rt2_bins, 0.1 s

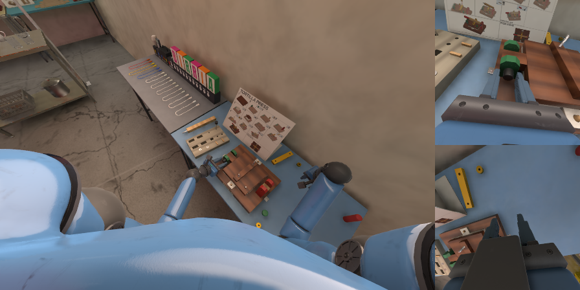R 388 -380 192, 20 -11 -97, -78 -63 -9, 42. L 491 42 63, 68 -60 -43, -66 -75 0, 34. Base. Camera 99 11 870, 53 8 -84, 16 -99 0

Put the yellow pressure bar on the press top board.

0 141 130 122 129 131 127 135 120 138 133 133 131 129 162 128 128 128
